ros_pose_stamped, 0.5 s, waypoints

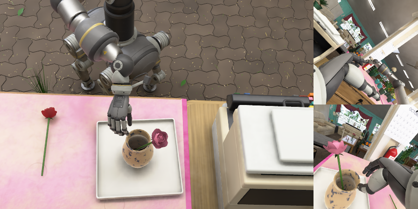R 722 -571 505, 36 -6 -93, 45 -86 23, 28, tips 13 19 104, 18 60 105, 4 60 105, -11 60 103, -24 62 92. L 477 33 595, -42 -89 17, -91 42 -3, 81, tips 13 10 103, 18 -89 104, 3 -89 105, -11 -90 102, -24 -88 86. Camera 1133 -938 1554, -33 41 -85, 70 71 6
right_pose: {position: {x: 0.7220, y: -0.5708, z: 0.5049}, orientation: {x: 0.949, y: 0.253, z: 0.171, w: 0.076}}
right_gripper: {position: 0.0284}
right_thumb: {thumb_x: 0.0128, thumb_y: 0.0188, thumb_z: 0.1043}
right_index: {index_x: 0.0179, index_y: 0.0599, index_z: 0.1053}
right_middle: {middle_x: 0.0038, middle_y: 0.0599, middle_z: 0.1054}
right_ring: {ring_x: -0.0109, ring_y: 0.0604, ring_z: 0.1025}
right_little: {little_x: -0.0235, little_y: 0.0621, little_z: 0.0917}
left_pose: {position: {x: 0.4766, y: 0.0327, z: 0.5947}, orientation: {x: 0.336, y: -0.548, z: 0.421, w: 0.640}}
left_gripper: {position: 0.0806}
left_thumb: {thumb_x: 0.0126, thumb_y: 0.0103, thumb_z: 0.1033}
left_index: {index_x: 0.0178, index_y: -0.0890, index_z: 0.1043}
left_middle: {middle_x: 0.0033, middle_y: -0.0895, middle_z: 0.1053}
left_ring: {ring_x: -0.0106, ring_y: -0.0901, ring_z: 0.1021}
left_little: {little_x: -0.0236, little_y: -0.0879, little_z: 0.0857}

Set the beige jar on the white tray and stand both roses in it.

right_pose: {position: {x: 0.6320, y: -0.6203, z: 0.5104}, orientation: {x: 0.843, y: 0.510, z: 0.075, w: 0.158}}
right_gripper: {position: 0.0290}
right_thumb: {thumb_x: 0.0130, thumb_y: 0.0189, thumb_z: 0.1042}
right_index: {index_x: 0.0179, index_y: 0.0600, index_z: 0.1053}
right_middle: {middle_x: 0.0038, middle_y: 0.0595, middle_z: 0.1054}
right_little: {little_x: -0.0235, little_y: 0.0626, little_z: 0.0917}
left_pose: {position: {x: 0.4768, y: 0.0326, z: 0.5945}, orientation: {x: 0.336, y: -0.548, z: 0.421, w: 0.640}}
